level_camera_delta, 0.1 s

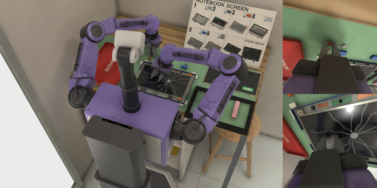R 9 1192 1064, -31 94 13, 87 34 -37, 29. L -8 1196 1247, 0 100 0, 92 0 -39, 17. Base. Camera 1228, -5 78 62, 100 6 0

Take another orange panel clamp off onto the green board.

R500509501500500501501 L501508503500500500483 B500500500
